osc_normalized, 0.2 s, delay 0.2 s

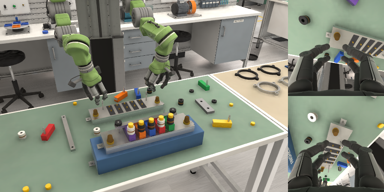R 501 -45 117, -11 19 -98, -86 -51 0, 32, tips 18 -25 147, 18 23 146, -18 22 146, -18 -22 146. L 438 230 116, -20 -9 -98, 42 -91 0, 32, tips 18 24 147, 18 -24 146, -18 -24 147, -18 24 147. Base. Camera 1433 -18 680, -84 16 -52, 19 98 0

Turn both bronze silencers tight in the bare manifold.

[0.004, -0.002, -0.031, 0.000, 0.000, 0.000, 0.49, 0.000, 0.000, 0.000, 0.000, 0.000, 0.000, 0.000, 0.000, 0.000, 0.000, 0.000, 0.000, -0.002, -0.002, -0.029, 0.000, 0.000, 0.000, 0.49, 0.000, 0.000, 0.000, 0.000, 0.000, 0.000, 0.000, 0.000, 0.000, 0.000, 0.000, 0.000, 0.000, 0.000, 0.000]
